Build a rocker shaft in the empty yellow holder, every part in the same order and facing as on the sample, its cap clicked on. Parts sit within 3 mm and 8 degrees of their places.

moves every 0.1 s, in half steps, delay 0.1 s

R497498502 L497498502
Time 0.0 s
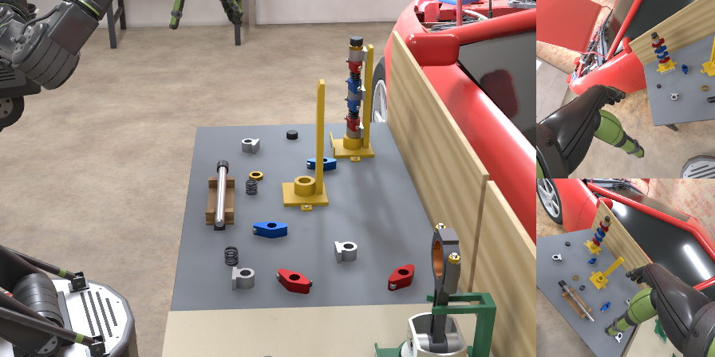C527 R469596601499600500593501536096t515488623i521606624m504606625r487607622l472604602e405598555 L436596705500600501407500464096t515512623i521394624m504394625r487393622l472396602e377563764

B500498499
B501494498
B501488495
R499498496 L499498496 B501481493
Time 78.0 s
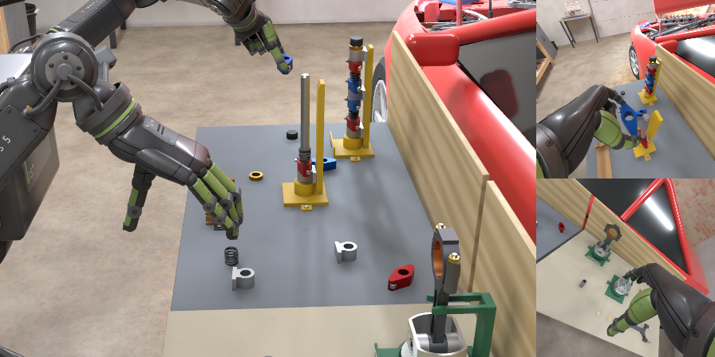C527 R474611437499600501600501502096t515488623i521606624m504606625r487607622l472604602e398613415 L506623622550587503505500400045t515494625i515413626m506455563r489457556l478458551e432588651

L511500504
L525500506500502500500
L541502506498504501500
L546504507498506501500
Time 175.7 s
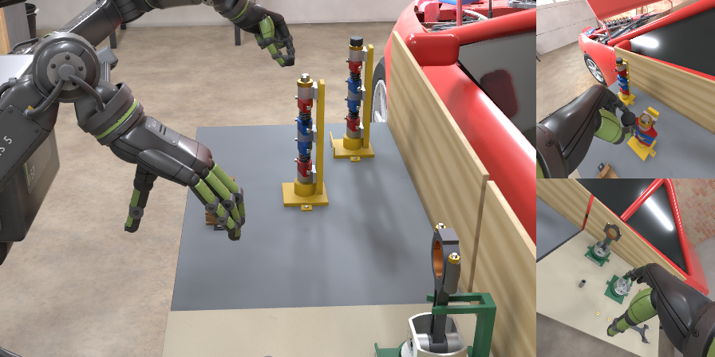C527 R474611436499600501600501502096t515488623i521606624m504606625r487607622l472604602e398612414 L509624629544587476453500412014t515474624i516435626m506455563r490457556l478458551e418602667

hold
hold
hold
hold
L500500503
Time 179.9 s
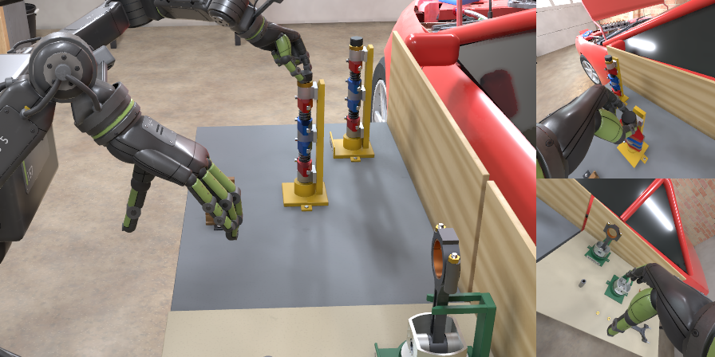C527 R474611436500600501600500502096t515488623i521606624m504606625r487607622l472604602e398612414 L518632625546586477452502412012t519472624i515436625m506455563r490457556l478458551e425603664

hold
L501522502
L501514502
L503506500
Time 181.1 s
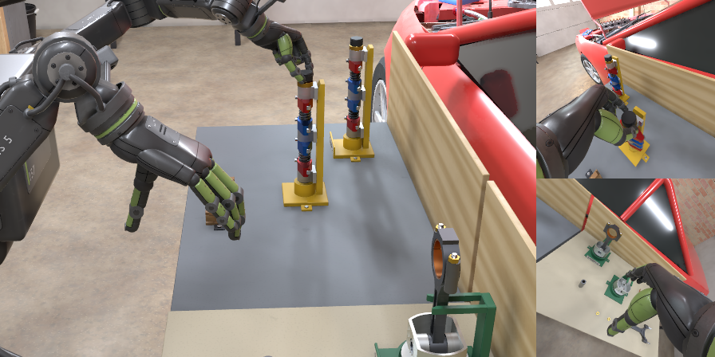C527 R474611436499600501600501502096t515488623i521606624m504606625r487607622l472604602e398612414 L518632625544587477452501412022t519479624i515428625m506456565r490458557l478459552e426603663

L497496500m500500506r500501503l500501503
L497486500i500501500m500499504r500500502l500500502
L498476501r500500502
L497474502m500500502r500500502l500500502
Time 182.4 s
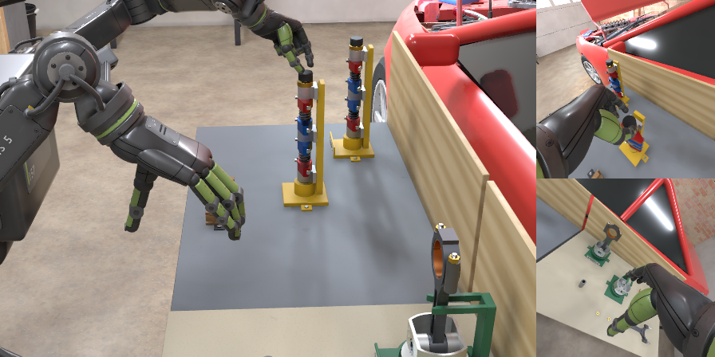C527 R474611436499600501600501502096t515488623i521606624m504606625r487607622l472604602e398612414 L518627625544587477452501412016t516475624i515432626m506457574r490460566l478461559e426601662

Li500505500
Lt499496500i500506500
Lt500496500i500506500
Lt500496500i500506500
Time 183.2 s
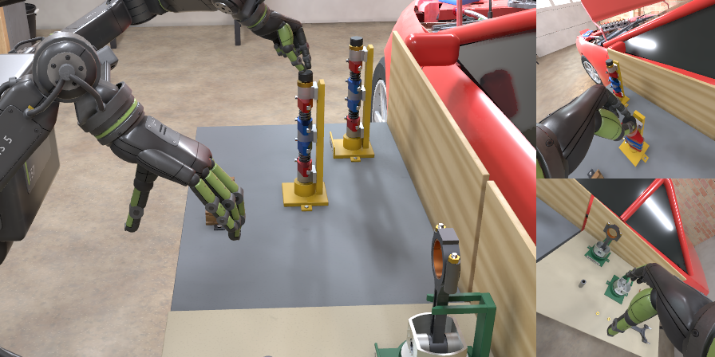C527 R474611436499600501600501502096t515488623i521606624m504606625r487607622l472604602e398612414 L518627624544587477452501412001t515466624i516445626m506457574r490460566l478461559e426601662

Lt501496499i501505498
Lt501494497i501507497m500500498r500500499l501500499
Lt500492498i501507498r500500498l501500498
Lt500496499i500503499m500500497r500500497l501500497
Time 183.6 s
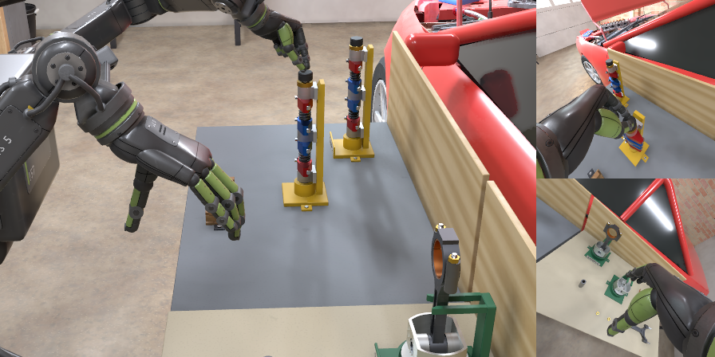C527 R474611436499600501600501502096t515488623i521606624m504606625r487607622l472604602e398612414 L518627624544587477452501412000t515463624i517451624m506457574r490460566l478461559e426601662

Lt500497500m500500497r500500497
Lt500495499m500500497l500500498
Lr500499498
Li500501500m500499498l500499499
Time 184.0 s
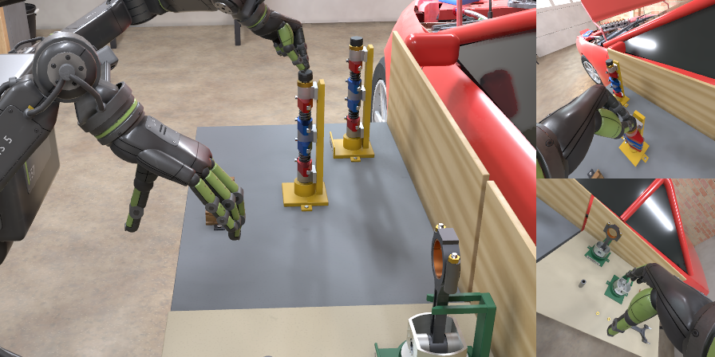C527 R474611436499600501600501502096t515488623i521606624m504606625r487607622l472604602e398612414 L518627625544587477452501412000t515464625i517453624m506457570r490460563l479460556e426601662

Li501500500
Li501500500m500499500
L497500502t500495499m500500501
L497506502r499500501l500501501
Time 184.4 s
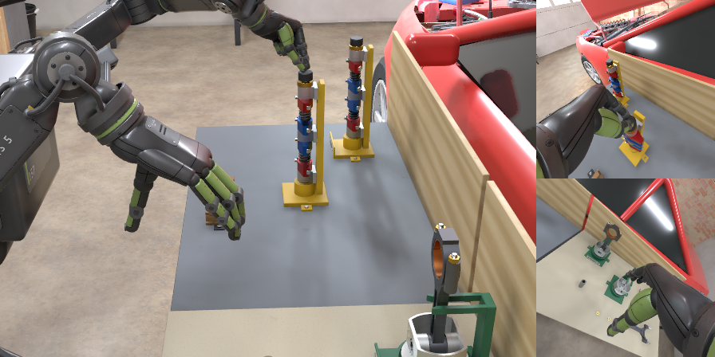C527 R474611436499600501600501502096t515488623i521606624m504606625r487607622l472604602e398612414 L518627625544587477452501412000t515463625i518452625m506456568r491459561l479460555e426601662

L498510501t500496499i499500500
L498516501t500492497i500504498m500501501
L500520503t500485494i501511495
L501524504t501479491i504519491m500500499r500500499l500500499
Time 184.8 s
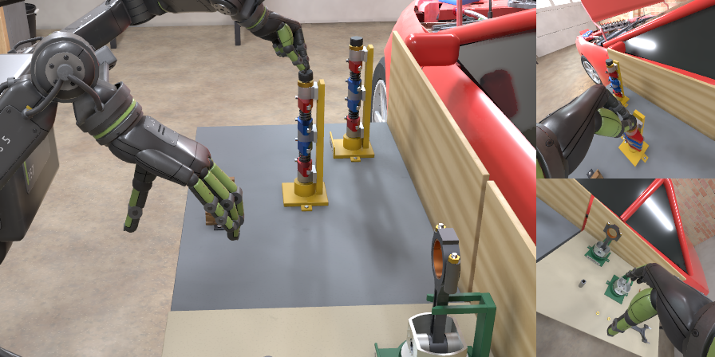C527 R474611436500600501600500502096t515488623i521606624m504606625r487607622l472604602e398612414 L518627624545586477452502412000t516462624i517451625m506456570r490459562l479460556e426601663

L501528504t501478491i504519491e500502500
L501530504t501475489i505521489m500499498r500499498l500499498
L501532504t501474489i505522488m500500498r500499498
Lt501473488i505523487m500500498r500499498
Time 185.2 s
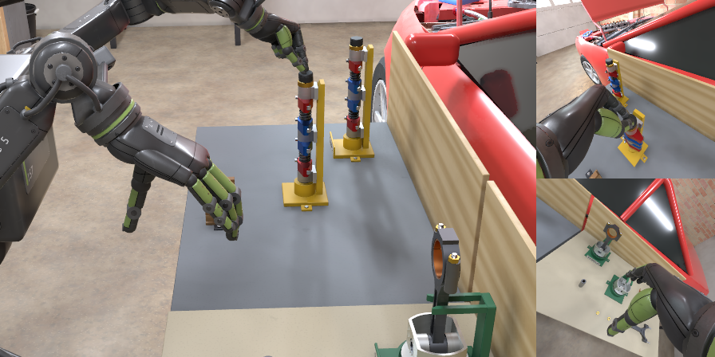C527 R474611436500600501600500502096t515488623i521606624m504606625r487607622l472604602e398612414 L517628624546586477452502412000t517461624i517452625m506456569r490459561l478460555e425601663

Lt501472488i505525487m500500498l501500499
Lt501471487i505526486
Lt501471486i506527485r500500499
Lt500474488i505525487m500500499l500500499
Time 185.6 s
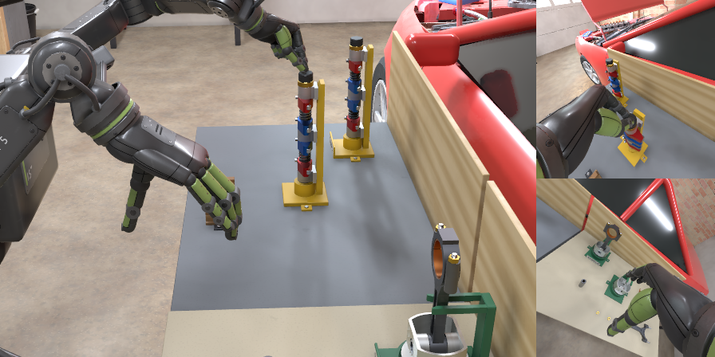C527 R474611436500600501600500502096t515488623i521606624m504606625r487607622l472604602e398612414 L517628624546586477452502412000t518459624i517451625m506456566r490458559l479459554e425601663

Lt501471486i506528484
L504534505t501469485i506529483r500499499
L504538505
L504540505t502467482i507532480m500500499r500499499l500499499
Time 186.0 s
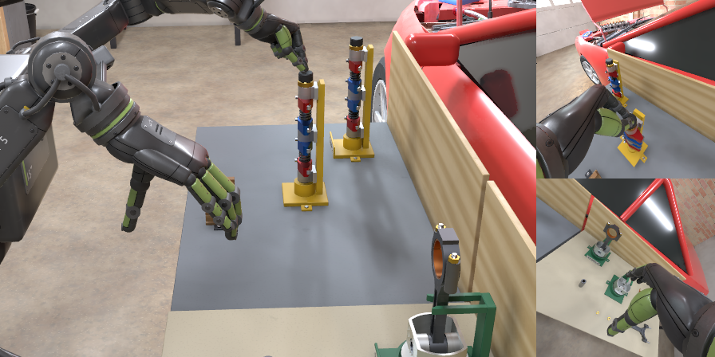C527 R473611436500600501600500502096t515488623i521606624m504606625r487607622l472604602e398612414 L517628624546585477452502412000t518459624i517451625m506456565r490458558l478459553e425602663

Lt502466481i507533479
L507540505t502465481i507534479r500500499
Lt502464480i507535478m500499499
Lt502463479i507535476r500500499
Lt502467482i507532480
Lt502464480i507535477
L505536503t502466482i507532480m500500499l501500499
L505530503t501470485i506529483r500499499
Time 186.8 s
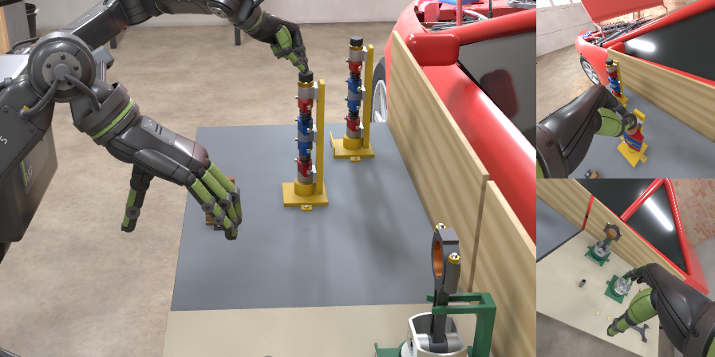C527 R473611436500600501600500502096t515488623i521606624m504606625r487607622l472604602e399612414 L517628624547585477452502412000t519459624i517451625m506455564r490458557l478459552e425602663

L505520503t500473487i505526486
L504510505t500475489i505524488
L504500505t500476490i504522489
L502492503t500478490
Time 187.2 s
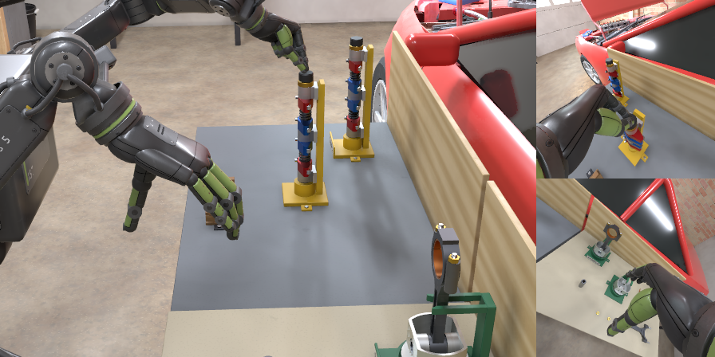C527 R474611436500600501600500502096t515488623i521606624m504606625r487607622l472604602e399612414 L518627624545586477452501412000t518460624i517451625m506455563r490457556l479459551e426601663

L501492502t500481492i504518492m500500501
L498492501t499496497i500501498m500501505r500502504l500500503
Lt499514500i499482501m500502508r500504506l501502507
Lt499521500i498476501m500500506r500502505
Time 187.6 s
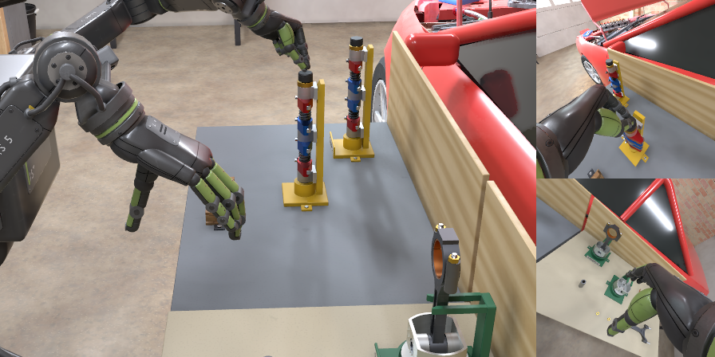C527 R474611436499600501600501502096t515488623i521606624m504606625r487607622l472604602e398612414 L518626625544587477452501412000t516460624i517449625m506456566r490458558l479459552e426601662

Lt499519501i498479501m500499504l500501503
Lm500500502r500500502l500500502
Lm500500502r500501503l500500502
Lm500500502r500500502
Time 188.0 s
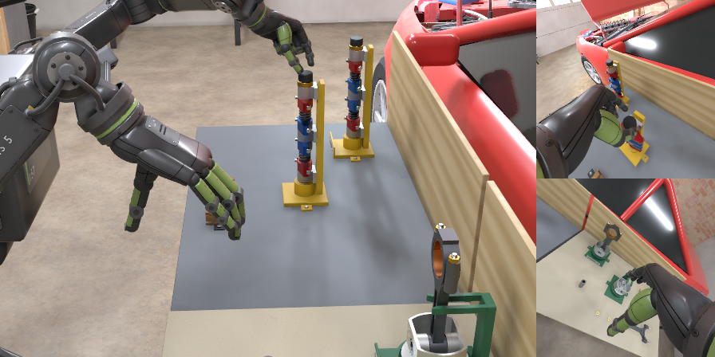C527 R474611436499600501600501502096t515488623i521606624m504606625r487607622l472604602e398612414 L518626625544587477452501412023t515480624i515427626m507456572r490460563l479460558e426601662

Lm500500502r500500502
hold
L498504501r500500502
L498512501
L498520501
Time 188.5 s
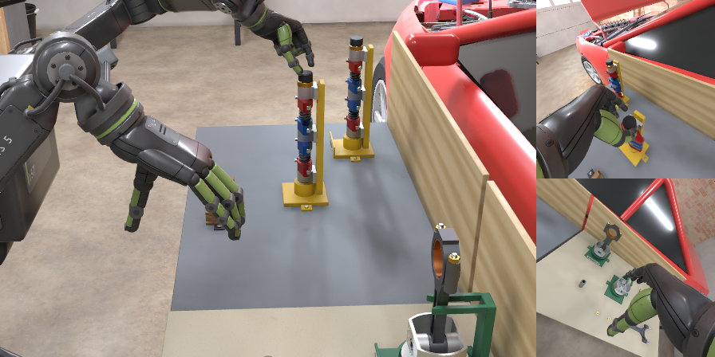C527 R474611436499600501600501502096t515488623i521606624m504606625r487607622l472604602e398612414 L518627624544587477452501412024t515480624i515426626m507456574r490460566l479460559e426601662

L497522502
L497518502
hold
hold
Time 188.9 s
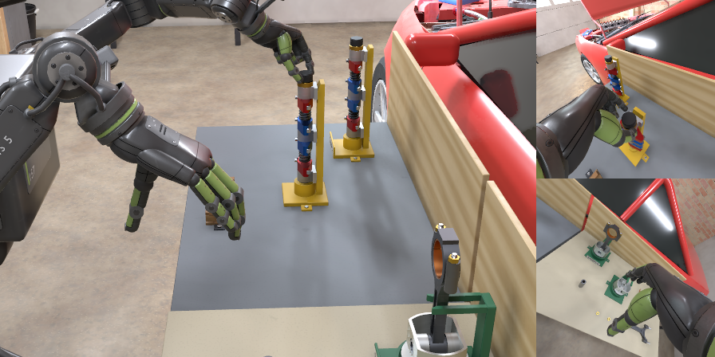C527 R474611436499600501600501502096t515488623i521606624m504606625r487607622l472604602e398612414 L518631625544587477452501412024t515480624i515426626m507456574r490460566l479460559e426603663

Lt500495500i500507499
hold
Lt500495500i500507500
Lt500496500i500505500
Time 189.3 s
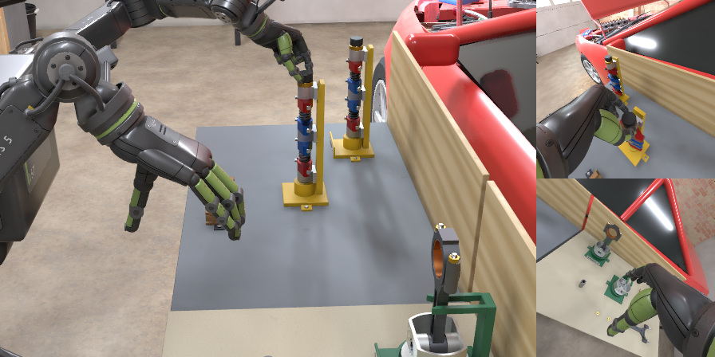C527 R474611436499600501600501502096t515488623i521606624m504606625r487607622l472604602e398612414 L518631624544587477452501412018t515477624i515432625m507456574r490460566l479460559e426603663

Lt500501500i501505500
Lt500496499i501505499r500500499
Lt501488497i502511497m500500498r500500497l500500498
Lt502479494i503517494m500500497
Lt502479494i503518493m500500497r500500497l501500497
Lt501479494i502519493m500500497r500500497
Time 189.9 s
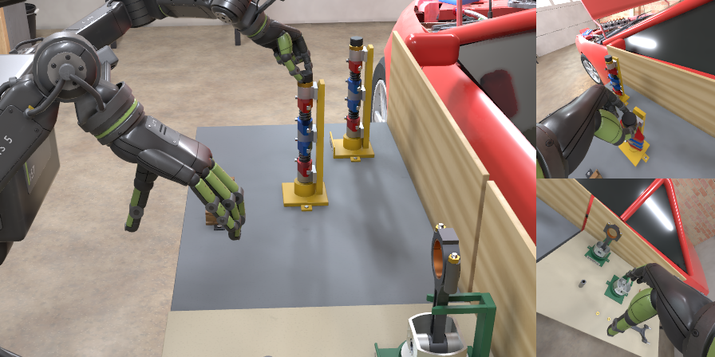C527 R474611436499600501600501502096t515488623i521606624m504606625r487607622l472604602e398612414 L518631625544587477452501412015t516475624i516435625m507456572r490460564l479460558e426603663

Li502519494m500500497r500500497l501500498
Lm500500497r500500497l500500498
Lm500500497r500500497l500500498
hold
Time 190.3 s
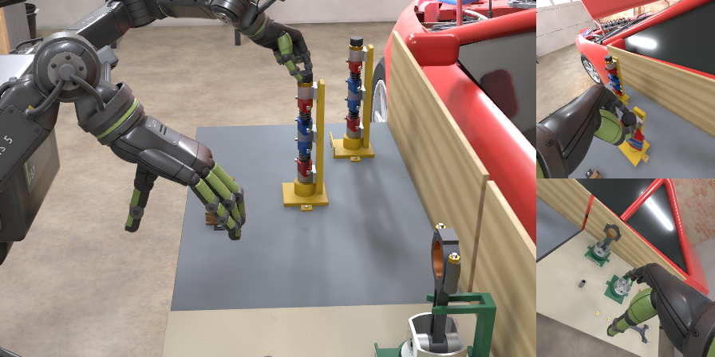C527 R474611436499600501600501502096t515488623i521606624m504606625r487607622l472604602e398612414 L518631625544587477452501412014t515475624i515435625m507456568r491460561l479460555e426603663

Lm500500497r500499497l500499498
hold
L496496501m500500497l500499498
hold
Lm500499498r499499499l500499499
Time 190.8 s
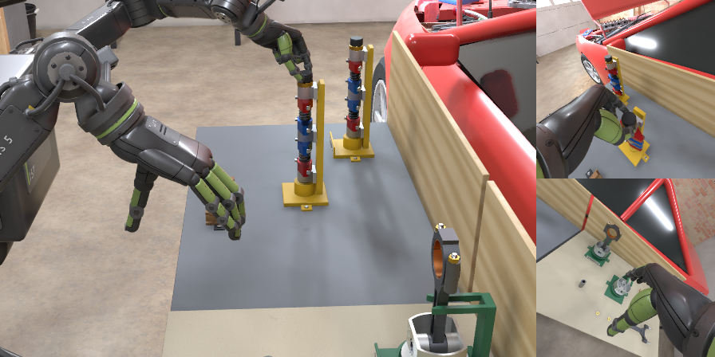C527 R474611436499600501600501502096t515488623i521606624m504606625r487607622l472604602e398612414 L518631624544587477452501412014t515474624i515435625m507456564r491459557l479459552e426603663

L498496501
hold
Lr500498499
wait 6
L496494501
hold
hold
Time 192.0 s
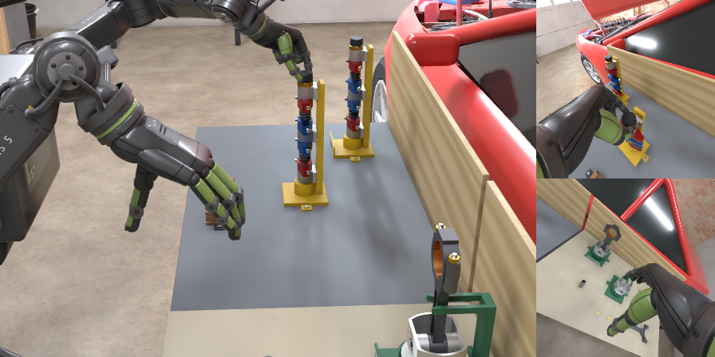C527 R474611436499600501600501502096t515488623i521606624m504606625r487607622l472604602e398612414 L518631624544587477452501412015t515474624i515435625m507455562r490457556l478458551e426603663

hold
hold
L498494501
L498492501
hold
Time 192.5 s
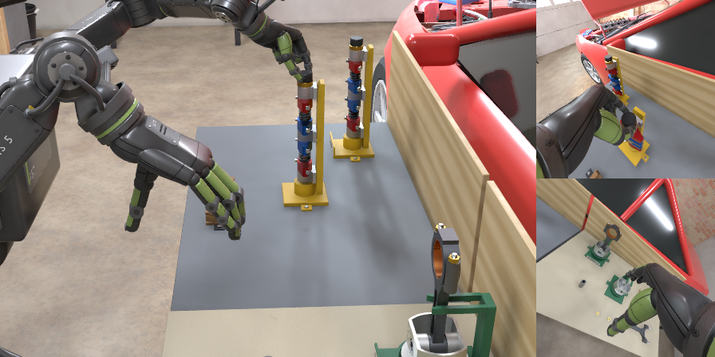C527 R474611436499600501600501502096t515488623i521606624m504606625r487607622l472604602e398612414 L518631624544587477452501412015t514474624i515435625m507455562r490457556l478458551e426603663

hold
Lt504480495
L496494501t502490498i502510497
L496496501t500501500i500501500
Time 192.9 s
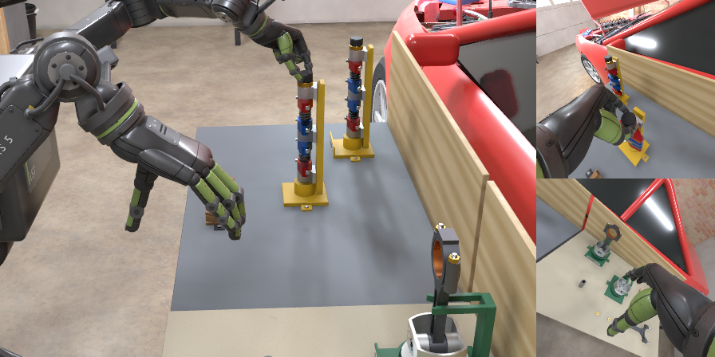C527 R474611436499600501600501502096t515488623i521606624m504606625r487607622l472604602e398612414 L518631624544587477452501412014t514474624i515435625m507455562r490457556l478458551e426603663

L497498502t500502500i500498500
Lt500504500i500496500
Lt501507500i500491500m500501503r500501502l500501501
Lt501507500m500501506r500503503l500502504
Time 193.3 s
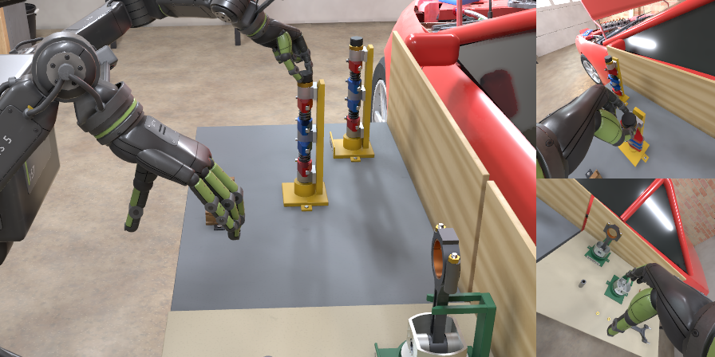C527 R474611436499600501600501502096t515488623i521606624m504606625r487607622l472604602e398612414 L518631624544587477452501412020t514478624i515432626m507455563r490457556l478458551e426603663

L493496503t501503500m499500507r500502506l500501503
L483488508i500499500m499500506r500501504l501501505e487490506
L468478515t500509500i500490499m500500505l501501504
L451472522t500513500i500486499m500500502r500499504l501501504
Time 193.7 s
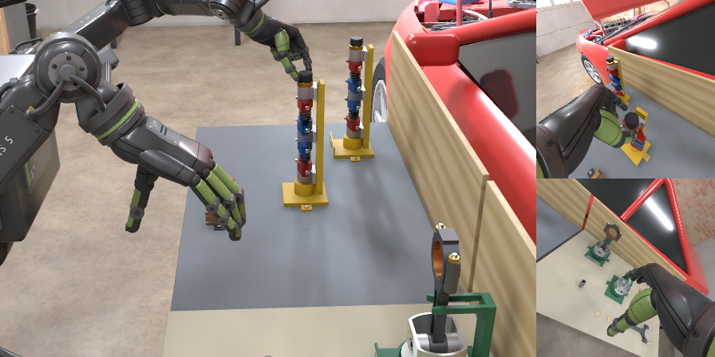C527 R475611436499600501600501502096t515488623i521606624m504606625r487607622l472604602e398612414 L516629626544587477452501412027t515482624i515425626m506456570r490460561l479460556e425602664

L433474525t500512500i500488500m500501503l500500502
L422476527r500500502l500500502
L429482523r500500502
L450488517m500500501r500501501
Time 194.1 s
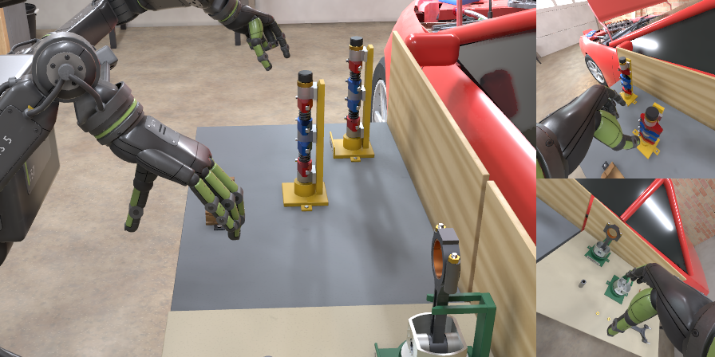C527 R474611436499600501600501502096t515488623i521606624m504606625r487607622l472604602e398612414 L502624631544587477452502412046t515495624i515411626m506457574r490459565l479461559e415603670

L472494510
hold
L498498501
hold
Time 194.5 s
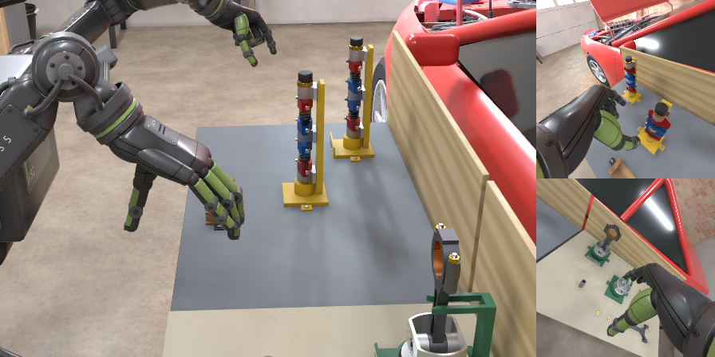C527 R474611436499600501600501502096t515488623i521606624m504606625r487607622l472604602e398612414 L497623632544587477452501412047t515496624i515411626m506457574r490460566l479461560e410605673

hold
hold
hold
L500500500
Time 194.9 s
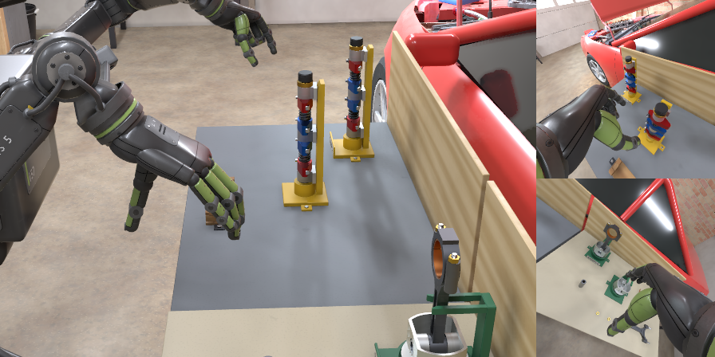C527 R474611436499600501600501502096t515488623i521606624m504606625r487607622l472604602e398612414 L497623632544587477452501412047t515496624i515411626m506457574r490460566l479461560e410605673

hold
hold
hold
hold
